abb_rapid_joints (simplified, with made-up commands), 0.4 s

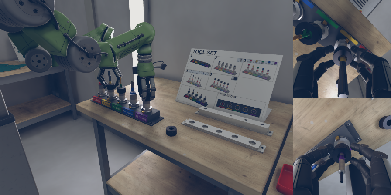R joints -6 -31 61 71 135 126 -94, 417 -162 114, 0 0 -100, -57 -82 0, 35, tips 18 -25 146, 18 25 147, -18 25 147, -18 -25 147. L joints -19 0 8 105 120 147 87, 416 83 115, 0 0 -100, -61 79 0, 34, tips 19 26 147, 18 -25 146, -18 -25 146, -18 25 146. Torso joints 827. Base. Camera -160 -694 425, 68 63 -38, 67 -75 -4
T_ROB_R: MoveAbsJ [-6.1,-30.6,61.0,70.7,135.4,126.2,-94.0], v10, fine, tool0;
T_ROB_R: g_MoveTo 34.9;
T_ROB_R: Set_thumb [18.4,-25.4,146.3];
T_ROB_R: Set_index [18.4,25.4,146.7];
T_ROB_R: Set_middle [-18.4,25.1,146.6];
T_ROB_R: Set_ring [-18.4,-25.2,146.6];
T_ROB_L: MoveAbsJ [-18.9,-0.1,7.8,104.6,120.2,147.5,86.7], v10, fine, tool0;
T_ROB_L: g_MoveTo 34.5;
T_ROB_L: Set_thumb [18.9,25.6,146.5];
T_ROB_L: Set_index [18.4,-24.9,146.2];
T_ROB_L: Set_middle [-18.4,-24.9,146.2];
T_ROB_L: Set_ring [-18.4,25.2,146.2];
Set_torso [827.4];
Set_base [0.0,0.0,0.0];

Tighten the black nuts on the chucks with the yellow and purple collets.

T_ROB_R: MoveAbsJ [-5.9,-33.7,67.6,65.1,137.8,122.8,-142.7], v80, fine, tool0;
T_ROB_R: g_MoveTo 22.5;
T_ROB_R: Set_thumb [18.4,-17.4,146.3];
T_ROB_R: Set_index [18.4,16.4,146.7];
T_ROB_R: Set_middle [-18.4,17.1,146.6];
T_ROB_R: Set_ring [-18.4,-17.2,146.6];
T_ROB_L: MoveAbsJ [-18.8,2.2,3.5,107.1,119.4,148.7,135.0], v50, fine, tool0;
T_ROB_L: Set_index [18.4,-24.5,146.5];
T_ROB_L: Set_middle [-18.4,-25.3,146.3];
T_ROB_L: Set_ring [-18.4,25.3,146.1];
Set_base [0.0,0.1,0.0];
